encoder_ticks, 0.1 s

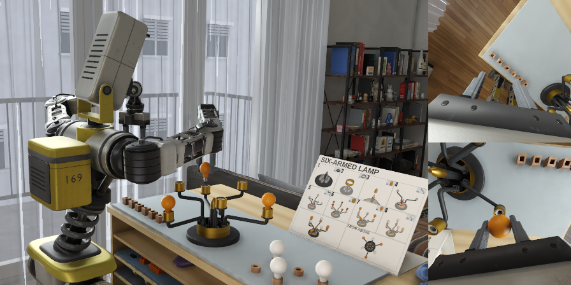R joints 94 -12 -80 42 86 -100 -141, 518 71 200, -1 -3 -100, -26 97 -2, 43. L joints 117 71 -97 106 -77 105 -118, 391 349 267, 0 1 -100, 43 -90 0, 60. Torso joints 441. Base. Camera -585 -1176 613, 66 73 -18, 74 -67 3
3114,1914,1133,2526,3022,908,442,43,3377,2851,945,3249,1177,3247,703,60,441,0,0,2048

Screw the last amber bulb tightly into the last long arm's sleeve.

3103,1912,1129,2523,3015,917,439,41,3377,2851,945,3249,1177,3247,703,60,441,0,0,2048
